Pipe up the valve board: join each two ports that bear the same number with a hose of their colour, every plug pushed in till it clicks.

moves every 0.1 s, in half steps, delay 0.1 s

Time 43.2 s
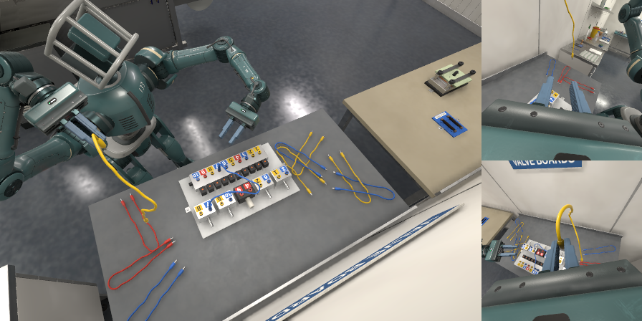C560 R423619325569558457448500415011e350642313 L489678370445530422418500558032e485668479

hold
hold
hold
hold
hold
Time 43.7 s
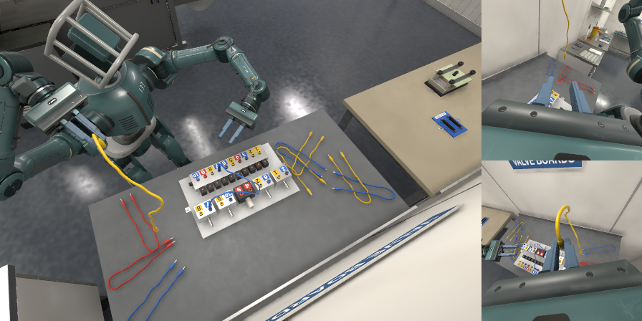C560 R423619325569558457448500415011e350642313 L489678370445530422418500558032e485668479

hold
hold
hold
hold
hold
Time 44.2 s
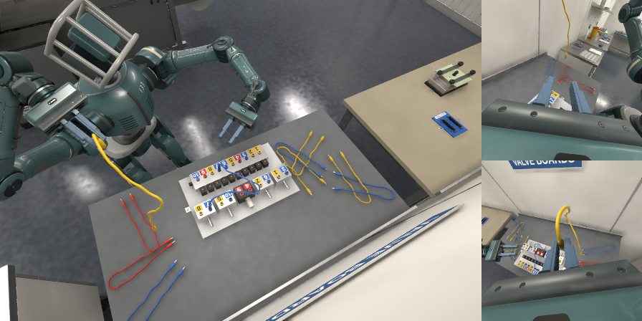C560 R423619325569558457448500415011e350642313 L489678370445530422418500558032e485668479

hold
hold
hold
hold
hold
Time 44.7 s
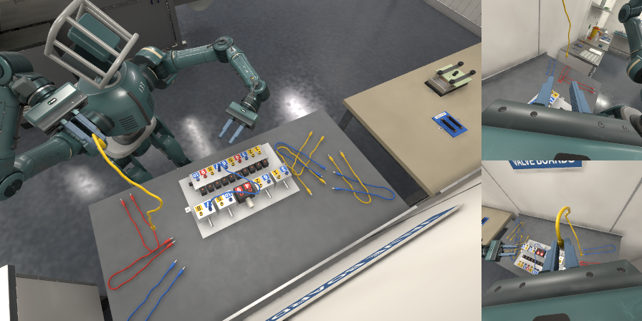C560 R423619325569558457448500415011e350642313 L489678370445530422418500558032e485668479

hold
hold
hold
hold
hold
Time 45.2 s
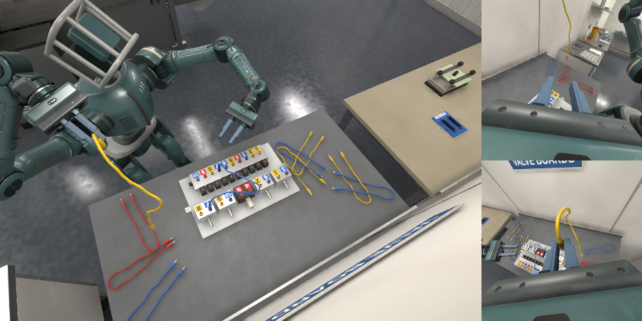C560 R423619325569558457448500415011e350642313 L489678370445530422418500558032e485668479

hold
hold
hold
hold
hold
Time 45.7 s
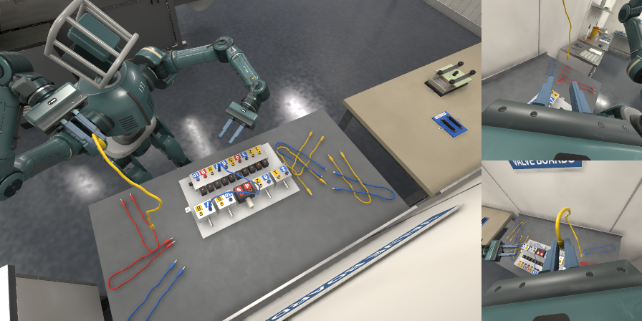C560 R423619325569558457448500415011e350642313 L489678370445530422418500558032e485668479

hold
hold
hold
hold
hold
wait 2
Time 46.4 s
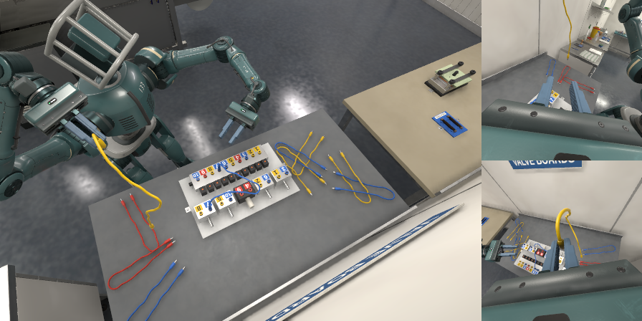C560 R423619325569558457448500415011e350642313 L489678370445530422418500558032e485668479

hold
hold
hold
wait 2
L484506483502500499500
L462512463505498497500
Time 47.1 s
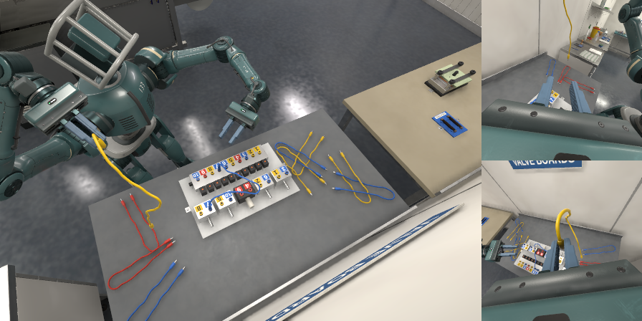C560 R423619326569558457448500415011e350642313 L488678369445531422418500558032e485668478

L438522440509496495500
L423526428510494493500
L416532420511494492500
L416530418511494492500e481464435
L416530418512494493500e475460427
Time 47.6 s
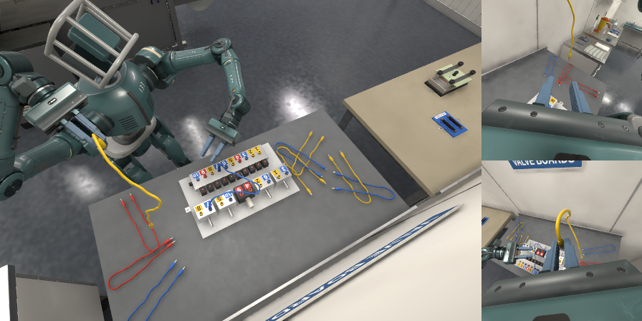C560 R423619325569558457447500415011e350642313 L469685350451541423416500554032e483662466

R500500500499500498500 L414530419512494493500e469462421
L414530419512494493500e462464416
R500500500 L416532420511494492500e456468413
L416530420510494493500e448472410
L419532421511494494500e439478408
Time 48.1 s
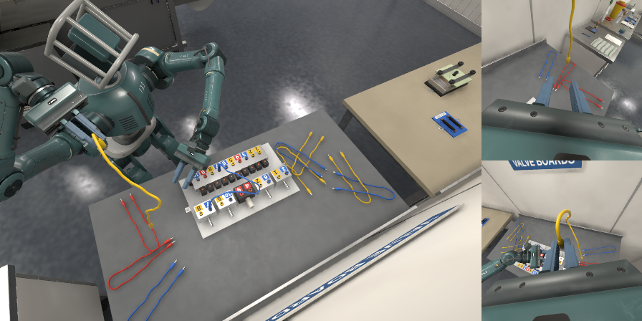C560 R423619325570557457447500415011e349642313 L447693329457552426413500550032e472654444

L426538421509496495500e438494409
L434542424507496496500
L450540436
L468532453
L486518474
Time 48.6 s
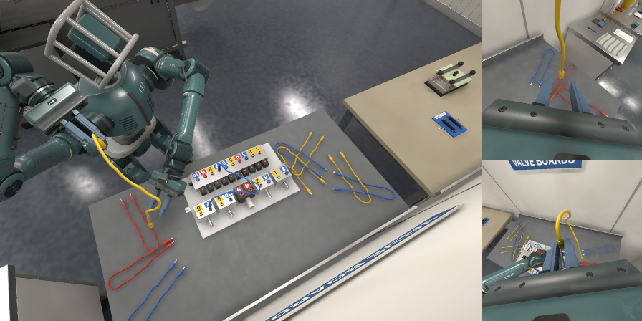C560 R423619325570557457447500415011e350642313 L432703311461557428412500548032e459656424

L496508488
hold
L500502500
hold
hold
L494510492498500501500
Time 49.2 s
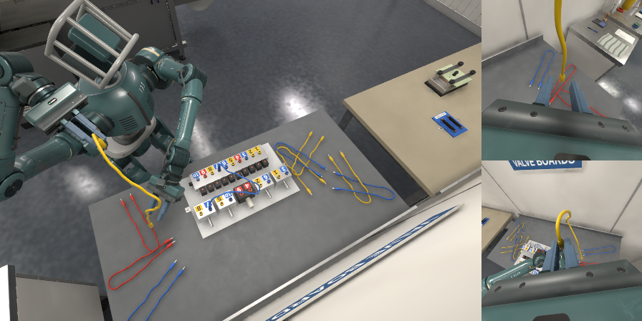C560 R423619325570557457447500415011e349642313 L431704310461557428412500547032e458658423

L487520484495500503500
L483524477495500503500
L487520475
L490516481
L493512488
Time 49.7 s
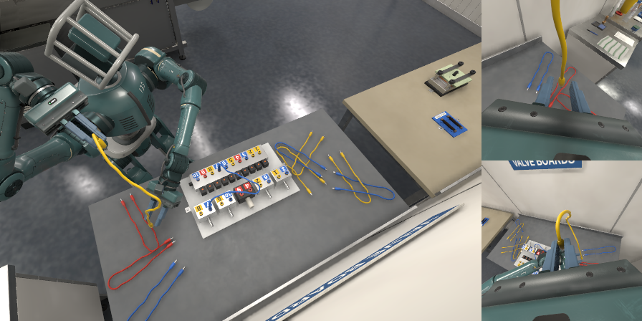C560 R424619325570557457447500415011e349642313 L428708305460554426412500547032e457662419

L496506493
hold
hold
hold
L500498500498500501468
hold
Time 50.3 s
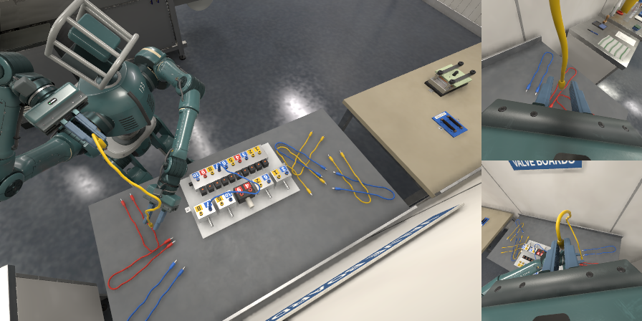C560 R423619325570557457447500415011e350642313 L427710304460554426412500547032e456664417

L500500500500500500500
hold
hold
hold
R499512494 L502486504
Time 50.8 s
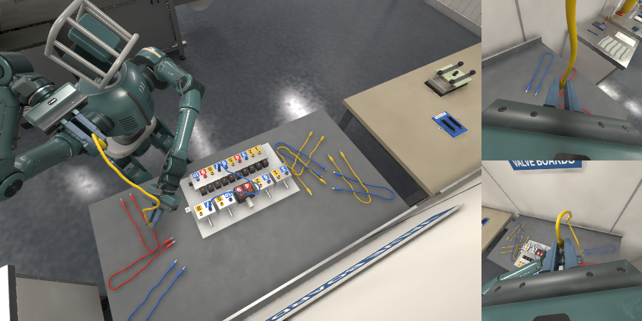C560 R423619325570557457447500415011e349642313 L427710304460554426412500547011e456664417

R497532486500502500500 L506464506500496500500
R494562472500504500500 L516434509500490500500
R490588460500504500500 L527408517502486499500
R489604454500504500500 L546400530502476499500
R488608452501506502500e445576473 L568414543502464499500
